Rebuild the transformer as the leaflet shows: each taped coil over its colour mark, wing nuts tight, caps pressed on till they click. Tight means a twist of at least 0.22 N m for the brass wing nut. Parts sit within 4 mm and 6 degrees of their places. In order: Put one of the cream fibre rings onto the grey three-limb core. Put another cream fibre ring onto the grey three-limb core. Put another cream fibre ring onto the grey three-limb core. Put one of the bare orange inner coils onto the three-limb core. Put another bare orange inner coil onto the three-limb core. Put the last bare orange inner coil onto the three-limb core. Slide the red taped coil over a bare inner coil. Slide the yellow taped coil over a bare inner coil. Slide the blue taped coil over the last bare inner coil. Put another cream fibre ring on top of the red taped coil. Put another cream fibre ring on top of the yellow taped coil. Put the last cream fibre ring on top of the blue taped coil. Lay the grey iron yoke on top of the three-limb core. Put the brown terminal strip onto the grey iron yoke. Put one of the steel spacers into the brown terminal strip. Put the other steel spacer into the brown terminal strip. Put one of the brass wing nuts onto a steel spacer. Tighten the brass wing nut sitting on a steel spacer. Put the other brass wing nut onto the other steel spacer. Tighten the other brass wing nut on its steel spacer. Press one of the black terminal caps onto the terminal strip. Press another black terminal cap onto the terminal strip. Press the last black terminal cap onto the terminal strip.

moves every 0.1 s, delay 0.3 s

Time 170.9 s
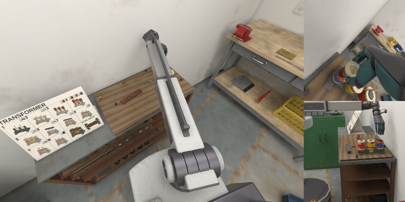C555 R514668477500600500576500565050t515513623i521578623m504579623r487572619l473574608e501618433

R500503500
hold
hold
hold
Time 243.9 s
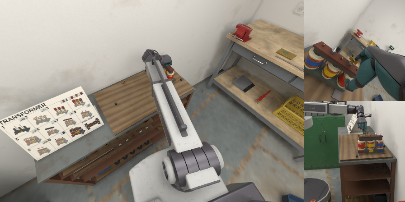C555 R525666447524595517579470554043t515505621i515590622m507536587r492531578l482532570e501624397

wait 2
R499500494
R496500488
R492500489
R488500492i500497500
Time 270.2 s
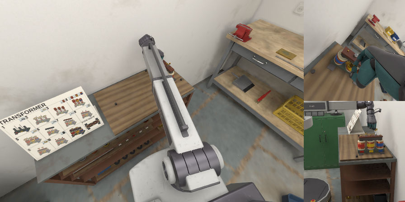C555 R512663461494600498588506548000t517539604i520552602m507533570r492529565l483531556e499611421

R507504504500509500500
R503504502500505500500
R501502500
hold
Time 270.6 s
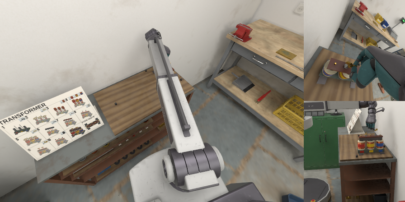C555 R520662464493600500596507527000t517539604i520552602m507533570r492529565l483531556e504610429

hold
hold
hold
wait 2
R500501501
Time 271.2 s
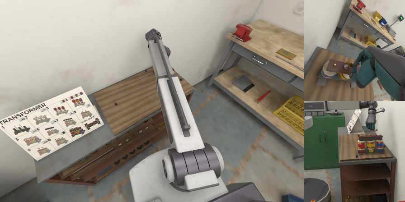C555 R520663464493600500596507525000t517539604i520552602m507533570r492529565l483531556e504611429

R501503502
R502504502
R502504502
R501504501
R500504500
R500504500
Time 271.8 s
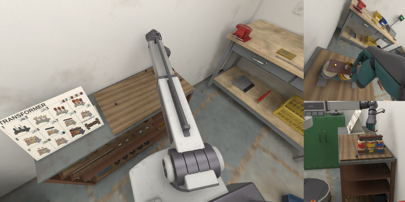C555 R521664465493600500596507525000t517539604i520552602m507533570r492529565l483531556e504612430

R500504501
R500504501
R500504500
R500503500
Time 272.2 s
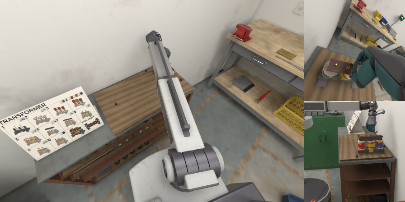C555 R521666465493600500596507525000t517539604i520552602m507533570r492529565l483531556e504614430

R501502500
hold
hold
Rt502510494i502492494r500500499
R500501500t500501500i500499500r500500499
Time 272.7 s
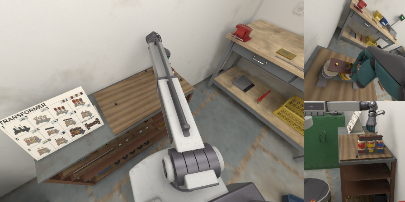C555 R521667465493600500596507525000t517539604i520552602m507533570r492529564l483531556e504615430

R500500500t500499500i500501500r499500500
Rr499500500
R501498500t500499500r500501500
R501496500t500499499i500501500r501500500
R501495501t500495500i500504501
R500495501t500492498i499511502m500500506r500500503l500499504
R500495500t499488500i498513503m500502509r499501506l500500508
R500496500i498513502m500502509r499501506l500500506
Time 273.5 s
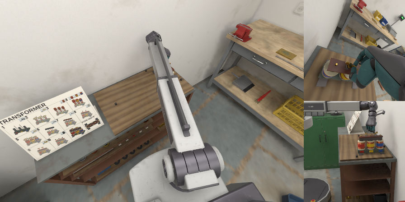C555 R521666465493600500596507525000t517537604i520554602m507533570r492529565l483531557e504613430

R500496500t499491503i498511501m500503509l500502509
R500496500t499491503i498510500m500502507r500501503
R499496500t499488506i498510501m500501506r500501503
R498497500501499499500t499487510i498510506r500501503l500502504
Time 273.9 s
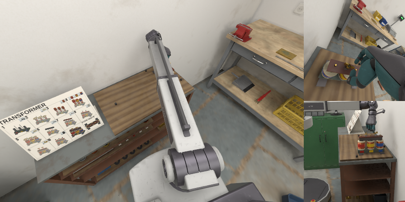C555 R521664465493600500597507525011t517525604i518568605m507534579r492530572l483530563e504612430

R497498500501496496500t499488513i498511511r500501503l500501502
R496498499502494493500t499491511i499511514l500501502
R495498499503493492500t500494507l500500502
R495499498503493493500t501498503
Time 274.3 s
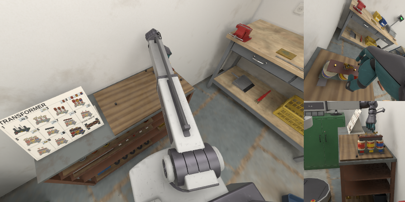C555 R520662464494600501596505527032t515511613i516581609m507536586r492531576l482532569e503611429

R495500498502493493500
R495499499503493493500t500501499
R495499499503493493500
R495500498503493492500
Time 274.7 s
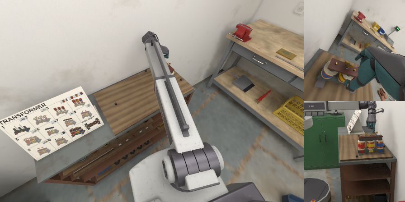C555 R519662464505600505593493537044t515504622i515590621m507536586r492532578l482532570e498614423

R495500498503493492500
R495501498503493492500
R496501499502493493500
R497502499502494494500
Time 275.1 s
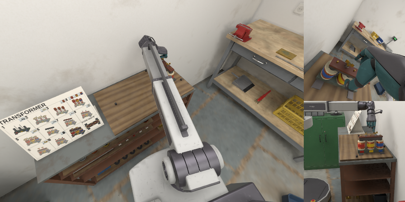C555 R517661463516598511587481546043t515505621i515590621m507536586r492532578l482532571e493617417

R498506499
R499509500501499499500
R500511500
R500510500
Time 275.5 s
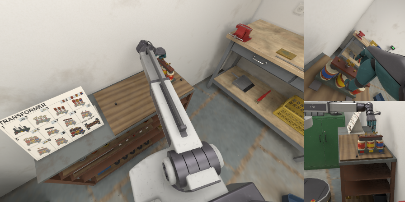C555 R515662463524596516579471553043t515504621i515590621m507536586r492532578l482532571e491621413

R500506501
hold
hold
hold
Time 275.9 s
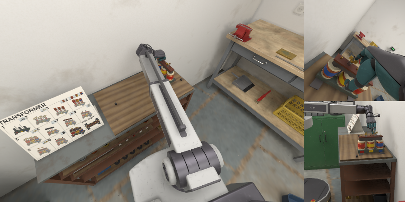C555 R515666462525595517579470554043t515504621i515590621m507536586r492532578l482532571e491625413

hold
R498500494
R495500488
R492500489
R488500493499500500500
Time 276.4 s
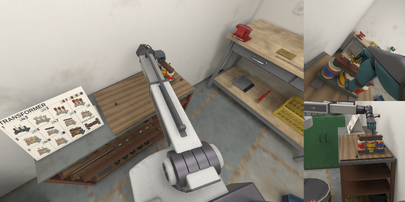C555 R515666461524595517579470554043t515504621i515590621m507536586r492532578l482532571e491625412

R486500498i500495501
R486500503
R488501508i501494501
R491501512i502495501
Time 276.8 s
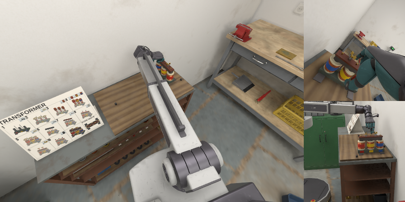C555 R510666458525596516579470554045t515505621i514594621m507536586r492532578l482532571e487624409

R497500515
R502500516i502498500
R507501514i502501500
R511501510
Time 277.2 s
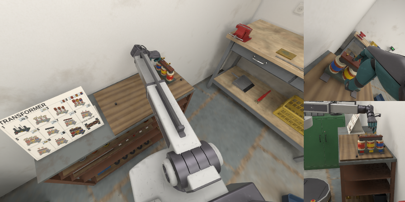C555 R506666462525596516579471553042t515505621i514587622m507536586r492532578l482532571e483625414

R514500505i501505499
R515500501i500506499
R515500496i499508499
R513500491i499510499
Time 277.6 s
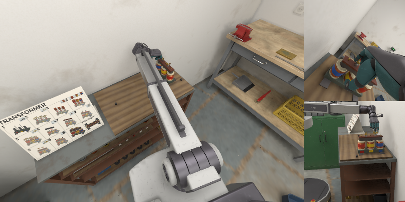C555 R510666466525596516579471554040t515505621i517584622m507536586r492532578l482532571e486625417

R508500487500500500500i498509499
R503500485
R498500486i497502499
R493500488i497498500
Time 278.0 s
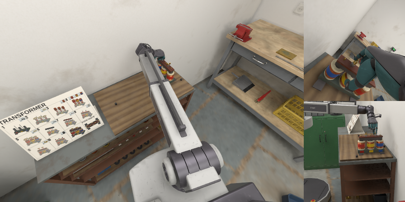C555 R514666463524596516579471554045t515505621i517593621m507536586r492532578l482532571e491625414

R488500492i498495501
R486501496i499493501
R486501502t499500500i499491502
R487501507i501490502
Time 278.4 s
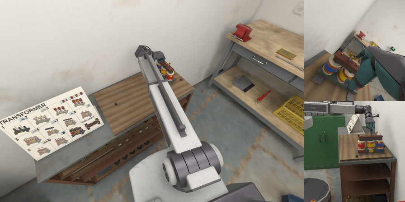C555 R512666458525596516579471554047t515505621i514598619m507536586r492532578l482532571e488625409

R490501512t500501500i502491502
R495500515t501500500i502493501
R501500515i502496501
R506501514t499500500i503499500
